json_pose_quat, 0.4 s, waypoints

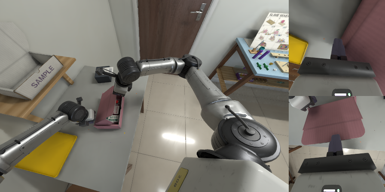R 494 -165 219, 35 31 -88, 66 -75 0, 0. L 558 24 76, 9 -4 -100, -58 -82 -1, 0. Base. Camera 205 -51 635, 34 -39 -85, -75 -66 0
{"right": {"position": [0.494, -0.165, 0.219], "rotation": [0.088, -0.908, -0.341, -0.227], "gripper": 0.000}, "left": {"position": [0.558, 0.024, 0.076], "rotation": [0.008, 0.952, -0.302, 0.047], "gripper": 0.000}, "base": [0.000, 0.000, 0.000]}

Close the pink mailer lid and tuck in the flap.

{"right": {"position": [0.492, -0.166, 0.215], "rotation": [0.088, -0.907, -0.341, -0.230]}, "left": {"position": [0.595, -0.029, 0.058], "rotation": [0.000, 0.913, -0.407, 0.005]}}
